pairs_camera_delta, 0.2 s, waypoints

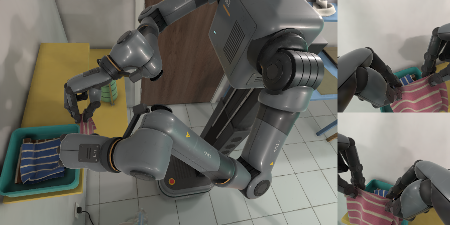R -227 11 529, -27 87 41, -90 -7 -43, 0, tips 17 36 124, 24 51 125, 6 48 125, -14 43 56. L -212 74 487, -43 12 90, 90 8 42, 0, tips 16 -35 124, 24 -50 125, 6 -48 125, -14 -43 56. Base. Camera 1026, 14 -56 -82

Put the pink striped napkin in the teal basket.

R: position x=-16 y=+7 z=+7 rotation rx=+0.3 ry=+2.6 rz=-1.7 thumb thumb_x=+3 thumb_y=+32 thumb_z=-14 index index_x=-1 index_y=-18 index_z=-8 middle middle_x=+0 middle_y=-15 middle_z=-10 ring ring_x=+0 ring_y=-1 ring_z=+1 | L: position x=-16 y=+8 z=+6 rotation rx=+0.8 ry=+2.5 rz=-1.5 thumb thumb_x=+5 thumb_y=-33 thumb_z=-15 index index_x=-2 index_y=+18 index_z=-8 middle middle_x=+0 middle_y=+14 middle_z=-9 ring ring_x=+0 ring_y=+1 ring_z=+1 | base forward=+0 left=+0 turn_left=+0.0
